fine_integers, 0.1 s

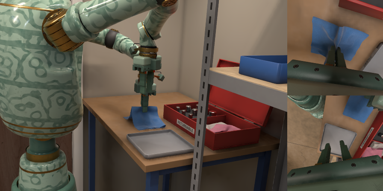R 343 -187 190, -1 0 -100, 87 49 -1, 28. L 419 -13 59, -1 1 -100, 3 -100 -1, 4. Base. Camera -117 -1176 449, 40 88 -25, 91 -40 5
34267,-18666,19021,-15787,-27118,78,2792,41850,-1274,5900,-31359,-437,119,386,0,0,0

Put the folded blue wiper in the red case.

34269,-18663,19014,-15788,-27118,78,2792,41895,-1284,6354,-31359,-431,120,655,1,2,2
